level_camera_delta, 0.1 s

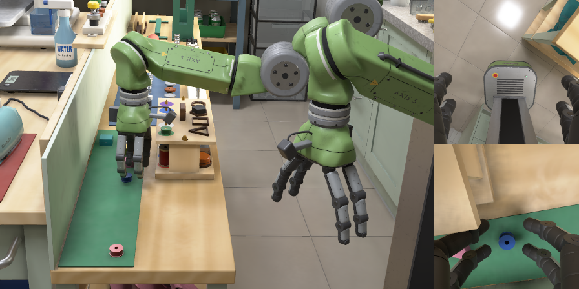R -156 598 1238, 0 100 -1, -9 -1 -100, 40, tips 18 -28 147, 18 28 147, -18 28 147, -18 -28 147. L 175 474 848, 0 100 0, -58 0 81, 126, tips 18 74 147, 18 -74 147, -18 -74 147, -18 74 147. Base. Camera 636, 2 40 92, 100 -4 0

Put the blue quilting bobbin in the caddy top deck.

R500507500500500500485t500509498i500487497m500486496r500513497 L500500500 B500500500
